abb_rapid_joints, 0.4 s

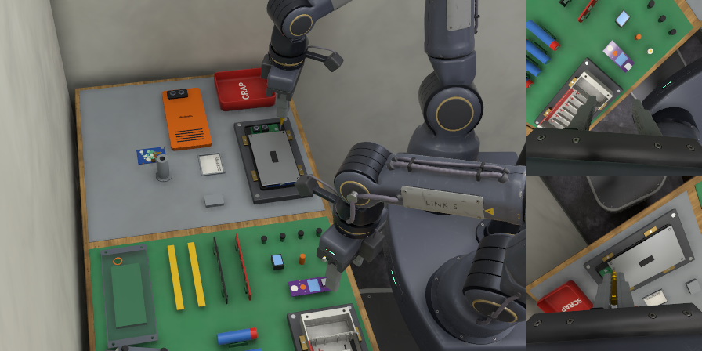R joints 8 9 19 110 -24 68 -141, 380 -216 97, 0 0 -100, 30 95 0, 7. L joints -27 -2 -6 119 -20 72 -14, 311 178 121, 0 0 -100, -68 -73 0, 54. Torso joints 398. Base. Camera 512 827 1069, -7 -67 -74, -100 5 4
T_ROB_R: MoveAbsJ [7.6,8.5,18.8,110.1,-24.3,67.7,-140.7], vmax, fine, tool0;
T_ROB_R: g_MoveTo 7.2;
T_ROB_L: MoveAbsJ [-27.2,-1.6,-6.0,118.6,-19.8,71.7,-13.9], vmax, fine, tool0;
T_ROB_L: g_MoveTo 53.5;
Set_torso [397.8];
Set_base [0.0,0.0,0.0];

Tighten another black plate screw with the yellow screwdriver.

T_ROB_R: MoveAbsJ [8.4,7.7,18.3,112.0,-24.3,66.3,-141.5], vmax, fine, tool0;
T_ROB_R: g_MoveTo 4.5;
